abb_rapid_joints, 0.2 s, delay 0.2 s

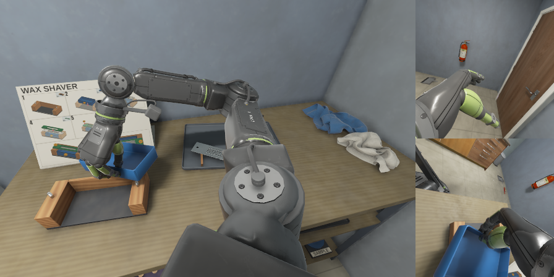R joints 78 72 -62 115 109 -81 -48, 391 -265 161, 14 -14 -98, 4 99 -13, 0, tips 14 40 124, 24 51 125, 7 54 125, -10 43 56, -22 42 51. L joints 127 60 -73 120 62 -98 123, 462 258 493, 78 -35 -52, -50 -84 -20, 96, tips 15 12 123, 21 -106 124, 4 -106 125, -13 -107 122, -28 -104 102. Torso joints 362. Base. Head -67 40. Camera 55 -79 520, 30 -71 -64, -92 -40 0
T_ROB_R: MoveAbsJ [77.7,72.1,-61.7,114.8,109.5,-80.7,-47.7], vmax, fine, tool0;
T_ROB_R: g_MoveTo 0.0;
T_ROB_R: Set_thumb [14.2,40.3,124.5];
T_ROB_R: Set_index [23.8,51.4,125.3];
T_ROB_R: Set_middle [6.8,53.6,124.6];
T_ROB_R: Set_ring [-9.9,43.1,55.9];
T_ROB_R: Set_little [-21.8,41.5,51.2];
T_ROB_L: MoveAbsJ [127.3,59.9,-73.2,120.5,61.6,-98.0,123.1], vmax, fine, tool0;
T_ROB_L: g_MoveTo 96.0;
T_ROB_L: Set_thumb [15.1,12.0,123.1];
T_ROB_L: Set_index [21.1,-105.7,124.2];
T_ROB_L: Set_middle [4.0,-106.2,125.3];
T_ROB_L: Set_ring [-12.6,-106.9,121.5];
T_ROB_L: Set_little [-28.2,-104.4,102.2];
Set_torso [361.6];
Set_base [0.0,0.0,0.0];
Set_head [-66.7,39.8];

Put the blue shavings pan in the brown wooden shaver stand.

T_ROB_R: MoveAbsJ [78.0,62.2,-61.9,110.1,110.5,-86.1,-59.6], vmax, fine, tool0;
T_ROB_R: g_MoveTo 0.1;
T_ROB_R: Set_thumb [22.2,73.3,107.5];
T_ROB_R: Set_index [20.8,39.0,119.7];
T_ROB_R: Set_middle [5.3,40.2,117.1];
T_ROB_R: Set_ring [-10.0,43.3,55.7];
T_ROB_R: Set_little [-21.4,41.5,51.2];
Set_base [0.1,0.0,0.0];
